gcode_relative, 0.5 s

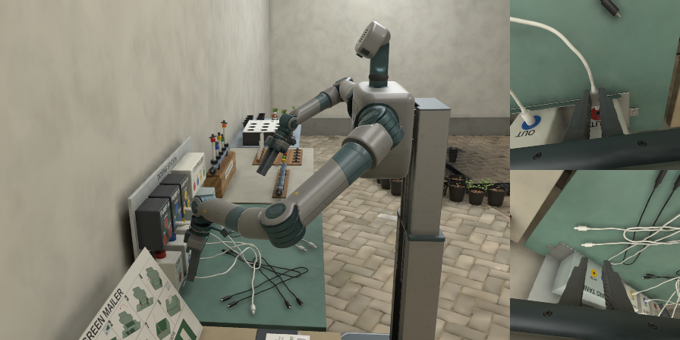R 498 -399 195, 47 34 -81, -58 81 0, 25. L 671 289 60, 24 0 -97, 1 100 0, 13. Base. Camera 288 1671 887, 11 -94 -31, -99 -11 -3

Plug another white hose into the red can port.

T1 G91 G1 X-0.4 Y0.0 Z0.2
T2 G91 G1 X17.8 Y-0.5 Z0.8 A0.0 B-0.9 C0.0 S0.0
